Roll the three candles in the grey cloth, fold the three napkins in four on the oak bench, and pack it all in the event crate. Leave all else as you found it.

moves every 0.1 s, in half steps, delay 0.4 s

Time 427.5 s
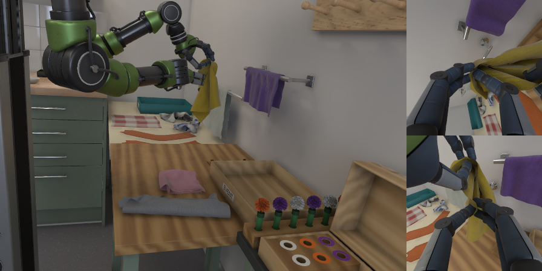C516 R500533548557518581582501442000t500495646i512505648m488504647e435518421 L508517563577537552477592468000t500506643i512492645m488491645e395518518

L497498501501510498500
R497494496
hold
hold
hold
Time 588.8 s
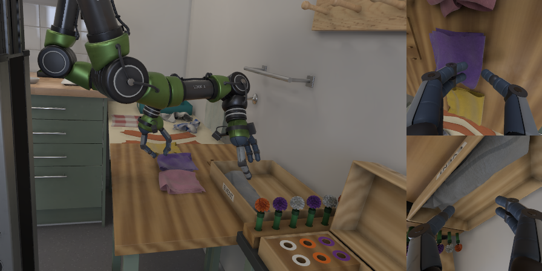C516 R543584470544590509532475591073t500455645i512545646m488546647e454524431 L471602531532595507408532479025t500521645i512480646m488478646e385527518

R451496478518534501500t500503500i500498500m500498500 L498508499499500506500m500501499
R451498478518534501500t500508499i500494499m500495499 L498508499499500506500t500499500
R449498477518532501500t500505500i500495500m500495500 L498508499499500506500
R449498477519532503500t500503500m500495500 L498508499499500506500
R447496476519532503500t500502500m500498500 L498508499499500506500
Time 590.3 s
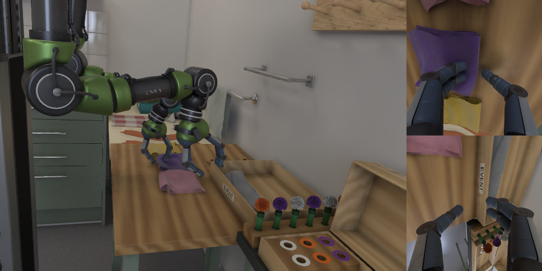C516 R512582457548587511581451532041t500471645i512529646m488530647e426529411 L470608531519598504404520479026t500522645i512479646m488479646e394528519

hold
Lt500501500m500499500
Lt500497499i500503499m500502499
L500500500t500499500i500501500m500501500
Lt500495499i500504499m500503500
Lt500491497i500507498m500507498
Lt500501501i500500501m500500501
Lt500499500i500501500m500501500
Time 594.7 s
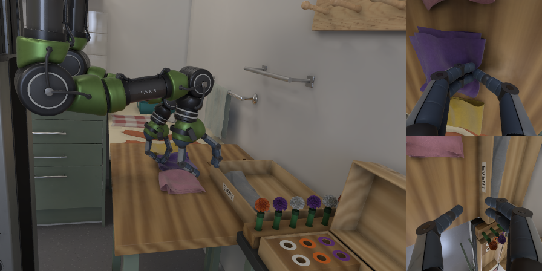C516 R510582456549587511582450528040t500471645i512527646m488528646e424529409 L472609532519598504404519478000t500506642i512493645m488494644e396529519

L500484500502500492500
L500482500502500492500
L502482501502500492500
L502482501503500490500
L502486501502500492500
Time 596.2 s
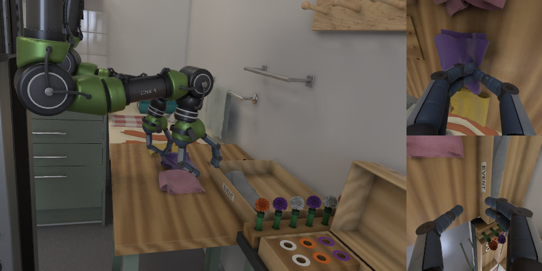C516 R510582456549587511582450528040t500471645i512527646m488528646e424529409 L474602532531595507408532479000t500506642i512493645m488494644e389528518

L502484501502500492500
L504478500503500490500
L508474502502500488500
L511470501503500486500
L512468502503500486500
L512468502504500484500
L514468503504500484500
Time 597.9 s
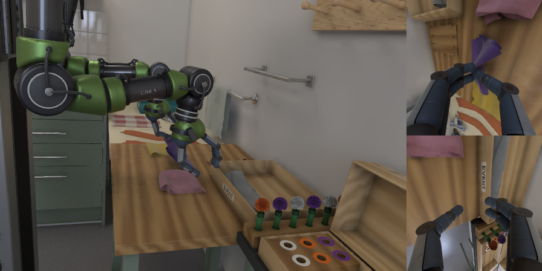C516 R510582456549587511582450528040t500471645i512527646m488528646e424529409 L482585534554583511419556482000t500506642i512493645m488494644e381526517

L523464503499502488500
L524464502499502488500
L524464502499502488500
L525466500499504488500
L526464498498504490500
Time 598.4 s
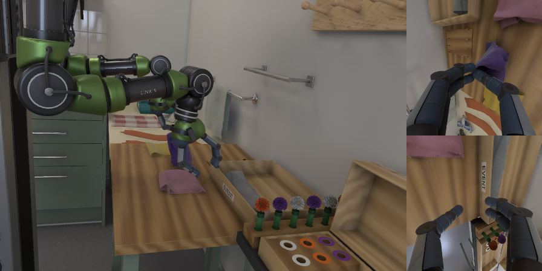C516 R510582456549587511582450528040t500471645i512527646m488528646e424529409 L488577535563577511425564483000t500506642i512493645m488494644e381526517

L526466498498504490500
L524466497498502490500
L522470496500502491500
L521472495499504493500
L518478496498504495500
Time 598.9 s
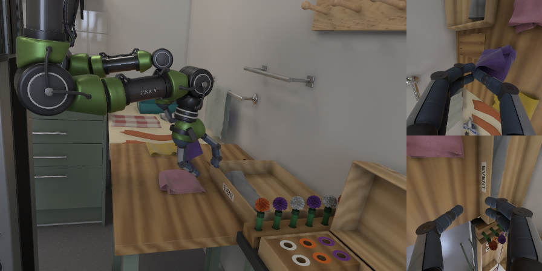C516 R510582456549587511582450528040t500471645i512527646m488528646e424529409 L494570535569572509430570484000t500506642i512493645m488494644e383526517

L513482498
hold
hold
hold
hold
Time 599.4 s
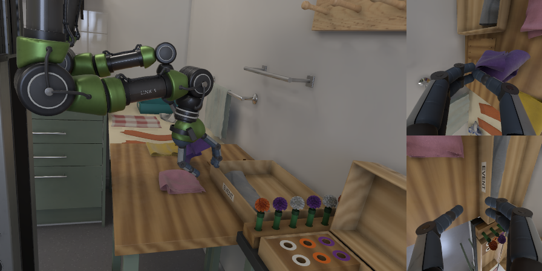C516 R510582456549587511582450528040t500471645i512527646m488528646e424529409 L499563535574567507434574485000t500506642i512493645m488494644e386527517

hold
hold
hold
hold
hold
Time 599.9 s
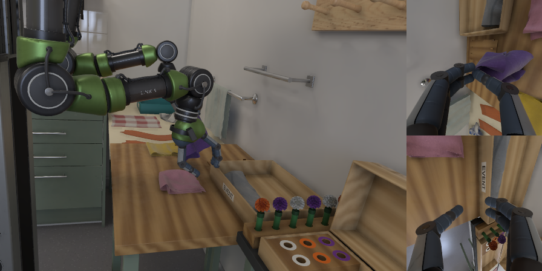C516 R510582456549587511582450528040t500471645i512527646m488528646e424529409 L500562534574567506434574485000t500506642i512493645m488494644e387527517

hold
hold
hold
hold
hold
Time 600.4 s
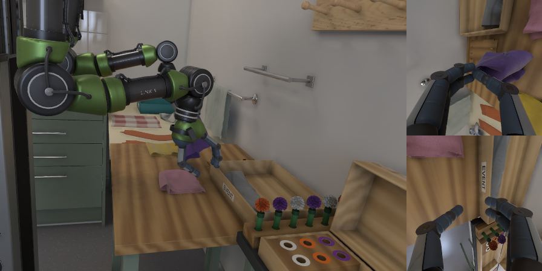C516 R510582456549587511582450528040t500471645i512527646m488528646e424529409 L500562534574567506434574485000t500506642i512493645m488494644e387527517

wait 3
R498500499498496499500 L497500501
R497500501496490500500i500501500m500501500 L497502501
R497500501494480499500 L496506500498502499500
R496498503492474498500 L495508502497502501500
R494500503490466497500 L494510503497502501500
R493500505486462497500 L492510502496502503500
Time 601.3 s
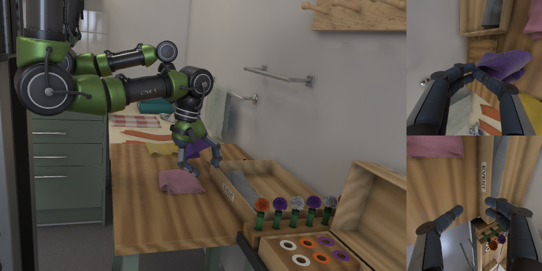C516 R510582456549587511582450528040t500471645i512527646m488528646e424529409 L500562534574567506434574485000t500506642i512493645m488494644e387527517

R492500507486460497500 L492512502
R491498509486458497500 L490514502496504503500
R491498509486458497500 L490514502
R491498509486458497500t500499500i500501500 L490514502498504504500
R490500510486458497500 L487514502497502505500
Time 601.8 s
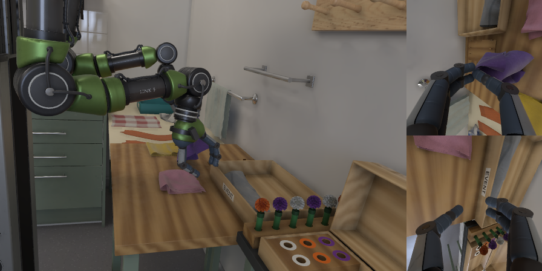C516 R509582457547587515572452550041t500471645i512528646m488529646e424529409 L499564535573568504433573485000t500506642i512493645m488494644e387527517

R489500512486458497500 L487516502495502504500
R488498514487458495500 L488516501495502504500
R488498514487458495500 L487516500495502504500
R487498516487458495500 L484516500497502505500
R488498518487458495500 L484518500497502505500
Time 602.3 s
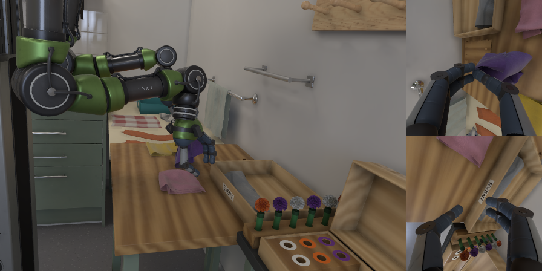C516 R508582459543588520553457573041t500470645i512529646m488529646e424529409 L498567535572569501432571485000t500506642i512493645m488494644e387527516

R487498520488458493500 L482518499497502505500
R486498522488458493500m500501500 L482518499497502505500
R485498524489458494500 L482518499495504504500
R485498524489458494500 L482518499495504504500
R485498524492458494500 L482520499494502506500
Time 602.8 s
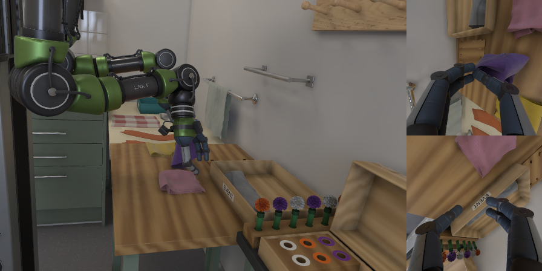C516 R505582462539589524525464590042t500470645i512529646m488529646e424529407 L495571536569572497429568484000t500506642i512493645m488494644e386527515

R485500524492458494500 L482520499496502507500
R484500525495458493500 L482520499494502506500
R483500527495456493500t500499500i500501500 L482520499495504504500
R482500529498456492500 L482522499495504504500
R482500529498456490500 L481522501495504504500
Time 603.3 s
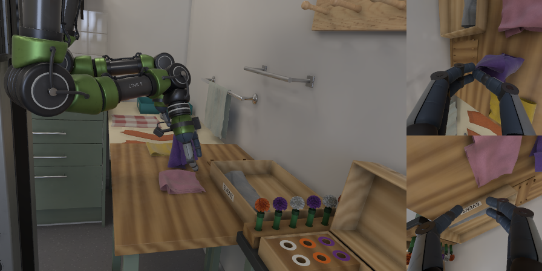C516 R502582468534589528494472596042t500470645i512529646m488529646e423529406 L491576536566574494426565483000t500506642i512493645m488494644e386527514

R483502532499456488500 L481522501495502504500
R482502533499456488500 L481522501494502506500
R480502533499458488500 L480522499494502506500
R480502533499458488500m500501500 L480522499494504506500
R481502535500458487500 L480524499494504506500
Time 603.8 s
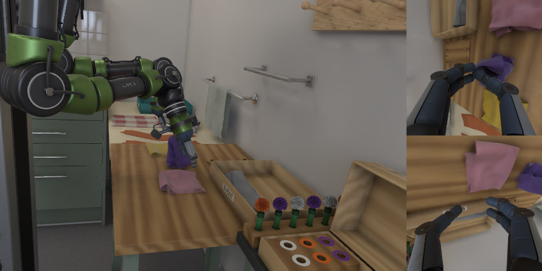C516 R499582474529589536461477589043t500469645i512530646m488529646e422528403 L488581536563577489423561483000t500506642i512493645m488494644e386527513

R480502537500458487500 L480524499494504506500
R480502537501460485500 L482524499494502506500
R477502538503460486500 L482524499494502506500
R477504538504460484500 L482524499494502506500
R478504541505458482500 L481524497494502506500
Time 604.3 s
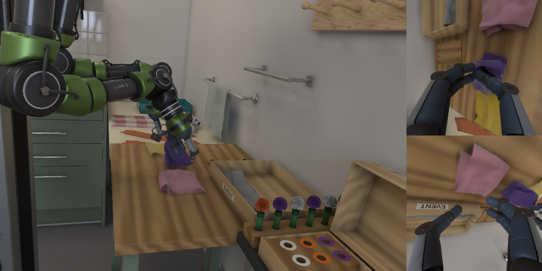C516 R495583482524587544433482572044t500469645i512530646m488530646e421528400 L483586536559579484420557482000t500506642i512493645m488494644e386527512

R480502537504462484500 L483522498494502506500
R482502533504466484500 L485520499494502506500
R486502526504474488500 L487516500
R490502519503480490500 L491512500498502504500
R492500511 L494506499
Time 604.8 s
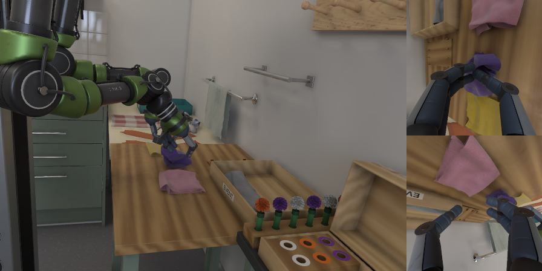C516 R491583491519584552412491547044t500469645i512530646m488530646e420527397 L480592535555581480417552481000t500506642i512493645m488494644e387527511

hold
hold
hold
L500502500499500502500
L504504502
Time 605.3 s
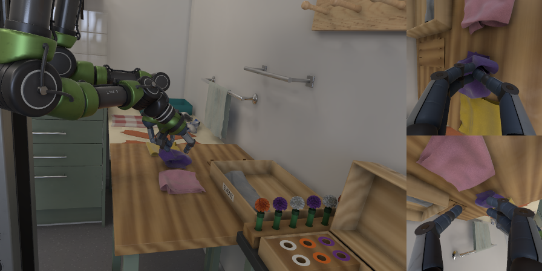C516 R488584497516581556404498529044t500469645i512530646m488530646e420527396 L477595535553582477415549481000t500506642i512493645m488494644e388527511

L508506502500500504500
L512510504501500507500
L513512505500500509500
L515514506500498509500
L516516504500498509500
L516518504501498512500
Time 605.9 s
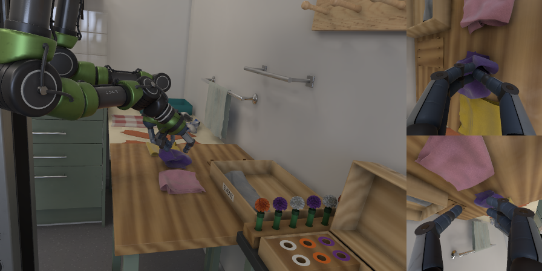C516 R487584497516581557404498529044t500469645i512530646m488530646e420527396 L478596535551583477414548481000t500506642i512493645m488494644e389527512

L518522505502498513500
L518522505502498513500
L516520504501498512500
L512516502502500510500
hold
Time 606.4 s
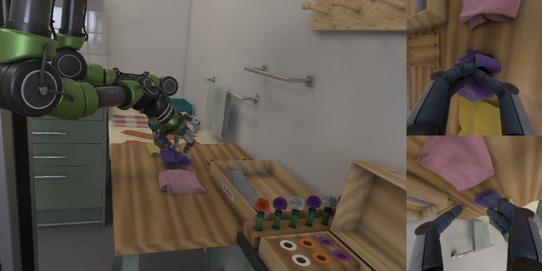C516 R488584497516581557404498529044t500469645i512530646m488530646e420527396 L481599537546586477411542480000t500506642i512493645m488494644e395528516

L503504499
Lt500494498i500506498m500504498
Lt500504501i500497500m500496500
Lt500510503i500492502m500491502
Lt500511503i500491501m500491502
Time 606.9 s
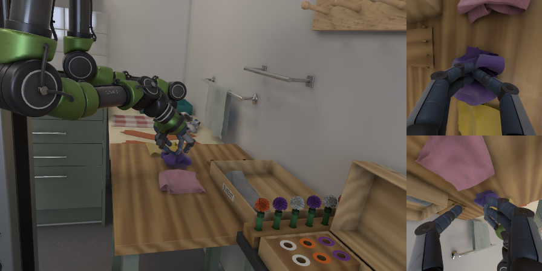C516 R488584497516581557404498529044t500469645i512530646m488530646e420527396 L484604537538590479408534480000t500506642i512493645m488494644e402529519

hold
Lt500505501i500495501m500495501
L497494501499500497500
L497490501498500495500t500504500i500497500m500496500
L496478503499500488500
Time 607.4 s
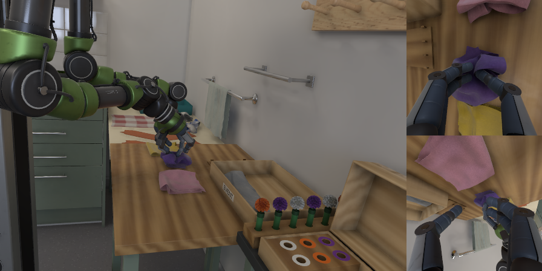C516 R488584497516581557404498529044t500469645i512530646m488530646e420527396 L485604537538590479408534480008t500513645i512488646m488487646e402529519

L497468505498502483500t500503500i500497500m500497500
L497458510498504478500
L497454514497504476500t500503500i500497500m500497500
L496456520499504477500i500497500
L496456529499504477500t500503500i500496500m500497500
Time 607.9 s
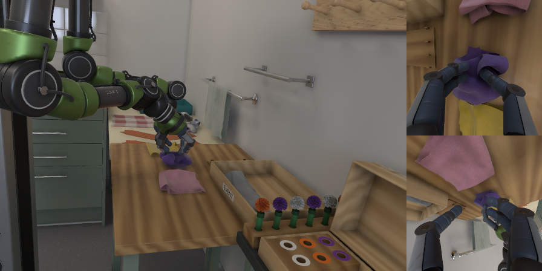C516 R488584497516581557404498529044t500469645i512530646m488530646e420527396 L485602538541589478409537479020t500519645i512482646m488482646e401529519

L493456542500504479500
L495454552500502479500t500503500i500497500m500497500
L495456556499502481500t500502500m500498500
L494462554501502482500m500498500
L494470545500502487500t500501500
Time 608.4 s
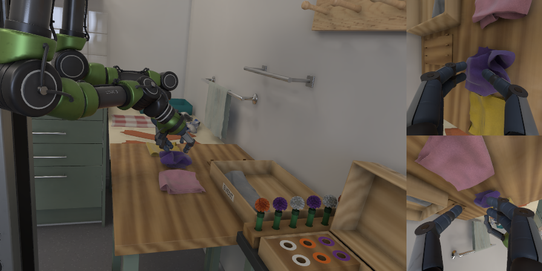C516 R487584497516581557404498529044t500469645i512530646m488530646e420527396 L484593541554580475416551481028t500523645i512478647m488478646e395528515

L495476534501502489500
L499484520
hold
hold
L498500499
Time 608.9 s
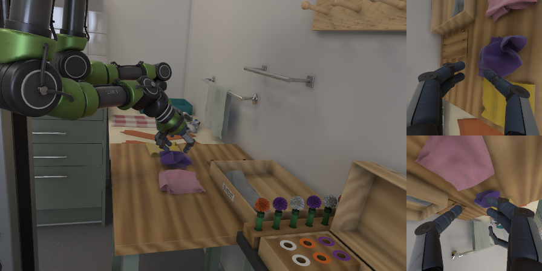C516 R488584497516581557404498529044t500469645i512530646m488530646e420527396 L484584553564572474424562483033t500526645i512475647m488475647e397528513

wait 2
R499498497503502504500 L500498496503500499500
R500498496505506507500 L502498492507502499500
R501498494509510512500 L505498487513502500500
R502496492512514516500 L505500482520504501500t500499500i500501500m500501500
R501496489515516522500 L507498479522504501500
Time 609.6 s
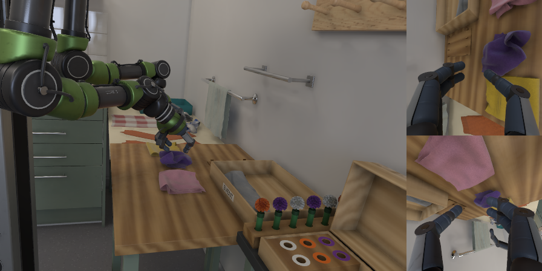C516 R487584497515581557404498529044t500469645i512530646m488530646e420527396 L484582555566570474425564483034t500526645i512475647m488475647e398528513

R502494488518520526500 L508498477525506500500
R503494486520522527500 L506500476528506499500
R503494486520522527500 L506500476528508499500
R501494485520522527500 L503500477527510501500
R502496483520520527500 L504500480527510501500
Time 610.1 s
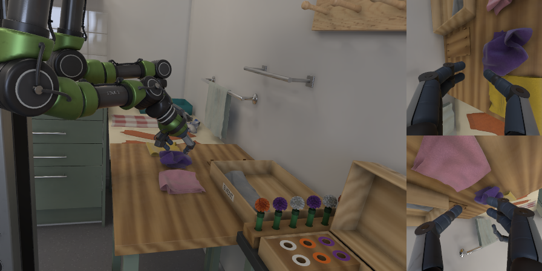C516 R488583495512578562408484537044t500469645i512530646m488530646e419527395 L485582552565573481425565493033t500526645i512476647m488476647e394528512

R503496481520520527500 L501502480525512500500
R503496481520522527500t500499500i500501500m500501500 L500502479525512500500t500499500m500501500
R503494481520522527500 L500502479522514501500
R506494480521522525500 L497504480522516501500
R506494480521522525500 L496504482522518501500
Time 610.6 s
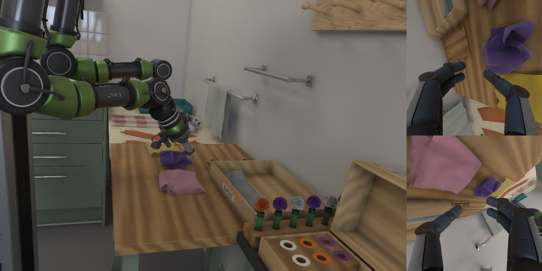C516 R489582492508569572421460547044t500469645i512530646m488530646e415526395 L486583548564576492424564511032t500525645i512476647m488476647e388527511

R504496480521522525500 L494504481524518502500
R504496480520522527500 L493504480524520502500
R505496478520522527500 L493504480521520502500t500499500
R509494475521522525500 L492504482521520502500t500499500i500501500
R511496474521522525500 L492504482522520501500t500500501
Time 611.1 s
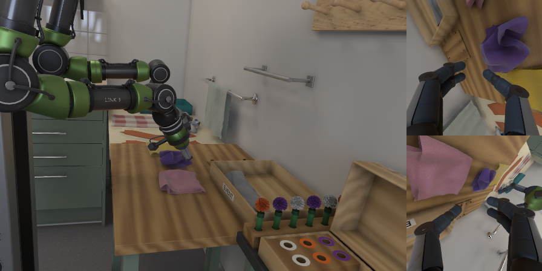C516 R490581489508559581439439550045t500468645i512531646m488531646e411526396 L486583544563578498427560531031t500524645i512476647m488477647e382526513

R514496474523522526500 L491506484522520501500t500501500
R515496472523522526500t500499500i500501500m500501500 L489506483522520501500
R516494470521522525500 L489508483522518501500
R516496470521522525500 L487508482522518501500t500499500
R518496471521522525500 L487508482522518498500t500499500
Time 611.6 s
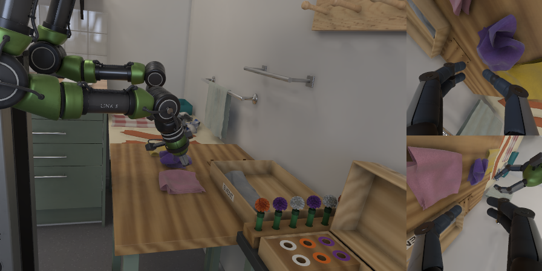C516 R492580483512546588464419547045t500468645i512531646m488531646e406525399 L484585539562578503433551554030t500524646i512477646m488477647e377524517

R517496473521522525500i500501500 L484508483522520498500
R518496475523520526500 L483510482522518498500
R515498476523520524500 L480510482523518499500
R515498476523520524500 L480512482523518499500
R514498478523522524500t500499500m500501500 L480512482522520498500
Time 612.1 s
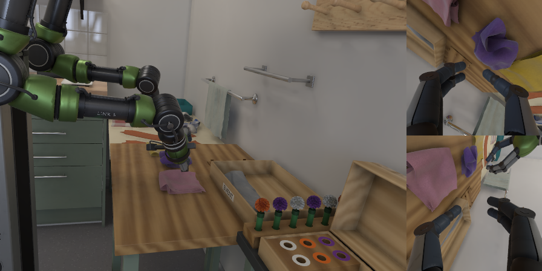C516 R496578477519535592485409538047t500468645i512531646m488532646e404525403 L482586536563578507441542569030t500524645i512477646m488477647e373523521

R513498480523522524500 L480514482522520498500
R512500482523520524500 L478514481522518498500
R512500482523520524500 L479516484522518498500
R514500483523520524500i500501500 L476520485522518498500
R512500482523520524500 L478526486522518498500
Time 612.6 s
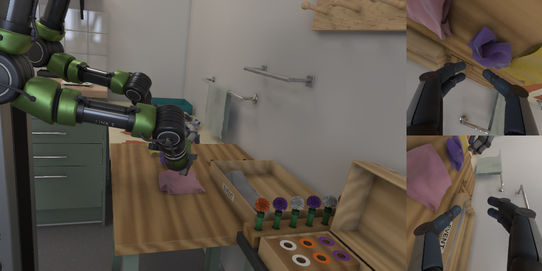C516 R500578472528523593508403521048t500467645i512532646m488532646e404525408 L478589532565576511452529583030t500524645i512477646m488477647e369521528

R512500482524520522500 L479530484520516497500
R511500483523518521500 L481532485519514499500
R509500487522516519500 L482530488517514498500
R507500490517514516500 L485526490513512498500
R506500494512510511500 L488520493510508498500
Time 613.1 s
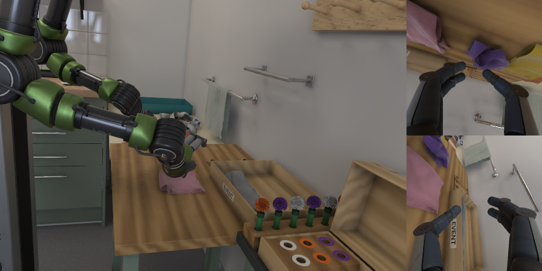C516 R503578468539512591528404501049t500467645i512533646m488532646e405526411 L474593529567573514465515592030t500524645i512477646m488477647e368520537

L491512495
hold
hold
L500500500
hold
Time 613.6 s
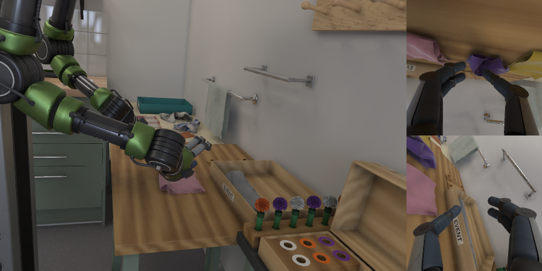C516 R505577466548506588539409485049t500467645i512533646m488532646e405526413 L470599527570570516473506596030t500524645i512477646m488477647e372520543

L500500500
L500502500
L503504499
L506506501
L508508502
L510510503501502498500
L512514502
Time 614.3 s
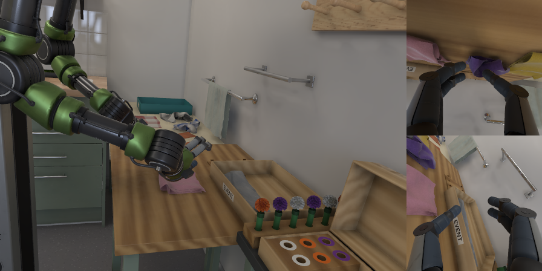C516 R505577466548506587539409484049t500467645i512533646m488532646e405526413 L470600527570570516473505596030t500524645i512477646m488477647e372520543

L512514502
L514514503
L512514502
L512514502
L511514501
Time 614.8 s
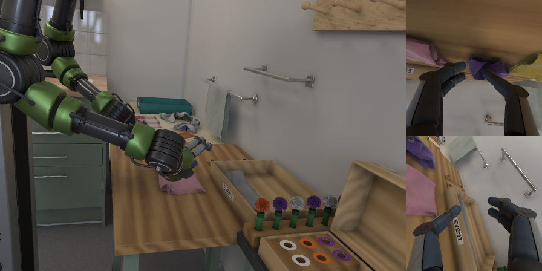C516 R505577466548506588539409484049t500467645i512533646m488532646e405526413 L472602527570569516474505596030t500524645i512477646m488477647e373521541

L511512501
L508508502
L506506501
hold
hold
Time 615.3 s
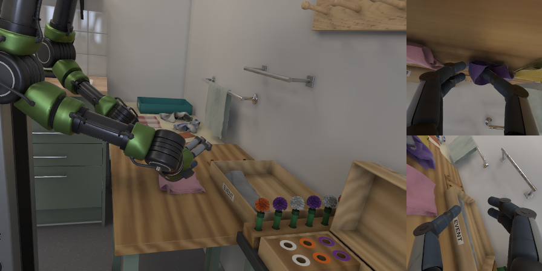C516 R505577466548506587539409484049t500467645i512533646m488532646e405526413 L475605528570569515474505596030t500524645i512477646m488477647e375522538

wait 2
Lt500496499i500503499m500503499
Lt500497500i500503500m500503500
Lt500495498i500503499m500503499
Lt500500501i500501501m500502501
Lt500496499i500503499m500503499
Lt500500501i500502501m500502501
